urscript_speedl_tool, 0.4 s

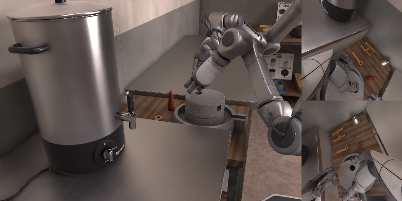R 204 353 1052, -6 44 -90, -53 75 40, 104, tips 9 -10 133, 25 113 135, 7 113 136, -11 43 72. L 151 374 963, -15 60 79, 66 -53 53, 47, tips 13 -18 134, 25 -81 135, 7 -82 135, -11 -43 71. Base. Camera 1366, -2 42 91, 100 5 0

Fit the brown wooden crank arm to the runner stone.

speedl(in_tool([0.001, 0.000, 0.001, 0.00, 0.00, 0.00]), a=5) # right
rq_move(1) # right
set_thumb([0.000, 0.000, 0.000]) # right
set_index([0.000, 0.000, 0.000]) # right
set_middle([0.000, 0.000, 0.000]) # right
set_ring([0.000, 0.000, 0.000]) # right
speedl(in_tool([0.052, -0.073, 0.059, -0.03, -0.43, 0.55]), a=5) # left
rq_move(161) # left
set_thumb([-0.001, -0.002, 0.000]) # left
set_index([0.000, 0.002, 0.000]) # left
set_middle([0.000, 0.000, 0.000]) # left
set_ring([0.000, 0.000, 0.000]) # left
set_base([0.000, 0.000, 0.000])
